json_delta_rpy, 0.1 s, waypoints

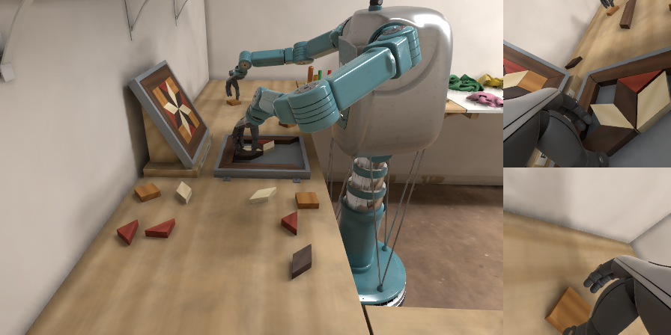R 578 -592 45, -1 0 -100, 60 -80 0, 68, tips 15 6 124, 21 88 125, 4 88 125. L 462 86 49, 0 -1 -100, -72 69 -1, 48, tips 15 -15 124, 21 -78 125, 4 -79 126. Base. Camera 390 1122 519, 5 -88 -47, -100 -5 0

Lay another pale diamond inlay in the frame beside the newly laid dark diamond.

{"right": {"position": {"x": 0.8, "y": 1.0, "z": 0.3}, "thumb": {"thumb_x": 0.0, "thumb_y": -0.1, "thumb_z": 0.0}, "index": {"index_x": -0.3, "index_y": 0.3, "index_z": -0.1}, "middle": {"middle_x": 0.0, "middle_y": 0.2, "middle_z": 0.0}}, "left": {"position": {"x": 9.0, "y": 20.5, "z": 20.0}, "rotation": {"roll": 0.0, "pitch": 0.3, "yaw": 5.3}, "grip": 0.54, "thumb": {"thumb_x": 0.0, "thumb_y": 2.3, "thumb_z": 0.0}, "index": {"index_x": 0.0, "index_y": -2.4, "index_z": 0.0}, "middle": {"middle_x": 0.0, "middle_y": -1.8, "middle_z": -0.1}}, "base": {"forward": -0.6, "left": -0.2, "turn_left": 0.0}}
